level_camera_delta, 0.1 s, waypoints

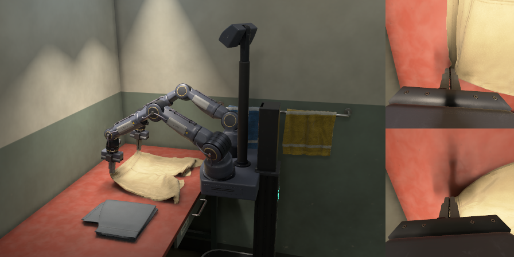R -354 865 2218, -11 99 3, 95 11 -28, 2. L -456 865 1877, -11 99 3, 95 11 -28, 2. Base. Camera 1768, -1 32 95, 100 2 0

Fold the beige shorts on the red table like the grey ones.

R485512505499500498499 L485512504499500496499 B500500500
